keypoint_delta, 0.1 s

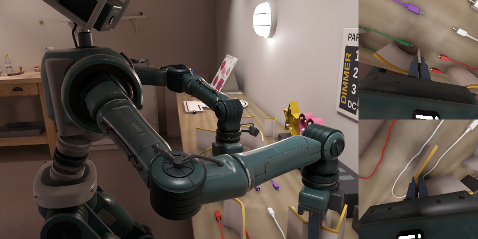R 265 428 547, 1 100 0, 59 -1 81, 5. L 125 426 806, 0 100 0, 17 0 -99, 5. Base. Camera 494, -1 28 96, 100 5 0

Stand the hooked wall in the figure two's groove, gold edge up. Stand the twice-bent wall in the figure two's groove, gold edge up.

R500489500497500496503500504 L500489500501500496499500504
